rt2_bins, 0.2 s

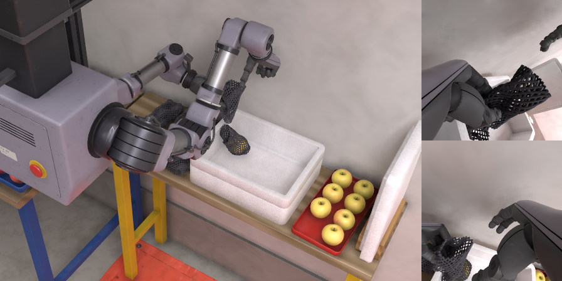R 617 -197 320, -11 22 -97, 98 -13 -14, 80, tips 15 -1 125, 25 94 126, 5 94 125, -11 40 66, -27 37 59. L 598 -126 195, -51 -84 -15, -84 46 30, 3, tips 14 -36 124, 21 -55 125, 5 -54 125, -11 -40 64, -27 -38 58. Base. Camera -650 -794 1376, 63 36 -69, 53 -85 3

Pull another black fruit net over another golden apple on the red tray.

0 128 128 128 128 128 128 42 128 128 128 128 128 128 128 128 128 128 128 128 128 128 128 129 128 128 127 128 129 253 128 128 128 128 128 128 128 128 128 128 128 128 128 128 128 128 128 128
